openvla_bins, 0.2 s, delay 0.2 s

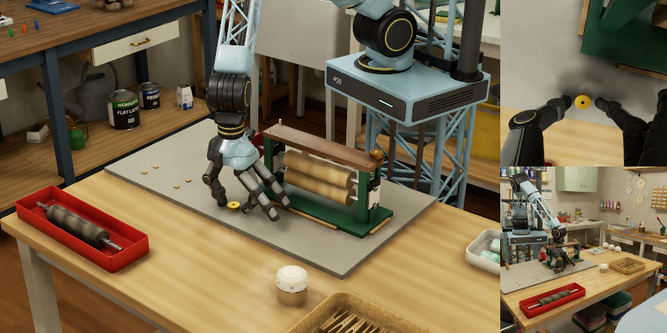R -38 82 1759, 2 88 47, 86 22 -46, 40, tips 0 -33 176, 30 124 157, 0 30 178, -30 125 157. Base. Camera 936, -2 -88 -47

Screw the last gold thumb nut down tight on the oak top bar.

128 128 128 128 128 128 38 128 128 128 128 127 129 128 128 128 128 128 129 128 128 128
